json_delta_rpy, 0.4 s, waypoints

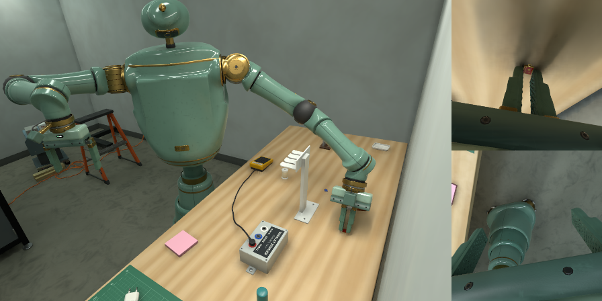R 445 -242 283, 0 0 -100, 0 -100 0, 110. L 467 549 16, 38 -23 -89, 53 85 1, 11. Base. Camera 1116 243 639, -89 -6 -45, -2 100 -9

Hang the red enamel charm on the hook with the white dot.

{"right": {"position": {"x": -0.2, "y": 0.1, "z": 0.3}}, "left": {"position": {"x": -25.9, "y": 12.4, "z": 46.7}, "rotation": {"roll": 0.2, "pitch": 0.2, "yaw": 0.7}, "grip": 0.06}, "base": {"forward": 0.1, "left": 0.0, "turn_left": 0.0}}
